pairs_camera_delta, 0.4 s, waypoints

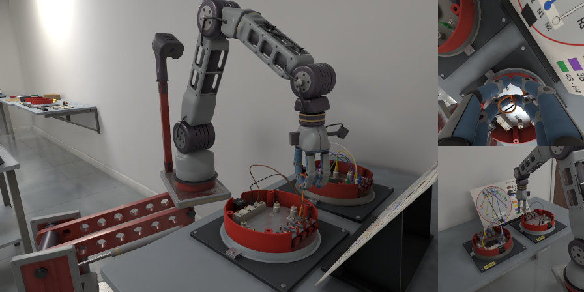R 230 92 726, 7 96 28, 14 27 -95, 0, tips 18 -8 147, 18 8 147, -18 8 146, -18 -7 146. Base. Camera 414, -2 -96 -27

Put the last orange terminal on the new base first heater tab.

position x=+0 y=+4 z=+3 rotation rx=+0.8 ry=+9.9 rz=+12.6 thumb thumb_x=+0 thumb_y=+0 thumb_z=+0 index index_x=+0 index_y=+0 index_z=+0 middle middle_x=+0 middle_y=-51 middle_z=-50 ring ring_x=+0 ring_y=+50 ring_z=-50
